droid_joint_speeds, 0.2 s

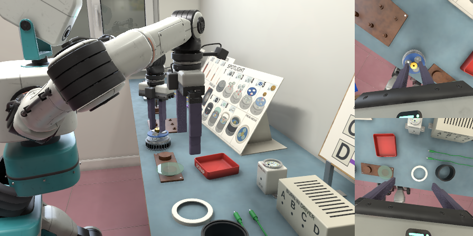R joints 147 62 -124 109 -61 100 -127, 379 -326 971, 0 0 -100, -20 -98 0, 128. L joints 110 26 -101 100 -73 85 -75, 435 82 856, 0 0 -100, 55 -83 0, 34. Torso joints 216. Base. Camera 103 -953 1243, 35 88 -31, 93 -38 -2

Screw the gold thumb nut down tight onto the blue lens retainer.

[0.00, 0.01, 0.00, 0.00, 0.00, 0.00, 0.00, 0.00, 0.11, -0.03, -0.13, 0.00, 0.09, -0.09, 2.10, 0.73, 0.000, 0.000, 0.000, 0.00]
